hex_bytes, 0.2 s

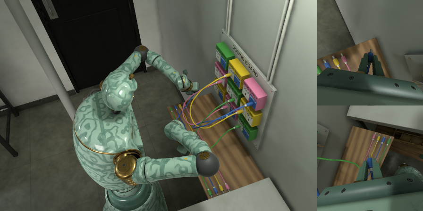R 60 1229 720, 52 84 -15, -58 22 -79, 14. L 83 1283 1196, 40 82 41, 91 -28 -32, 14. Camera 1423, -9 76 65, 99 11 0

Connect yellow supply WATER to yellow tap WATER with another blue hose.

8087B65B081875F72AFF28148276D87297C989BFF6
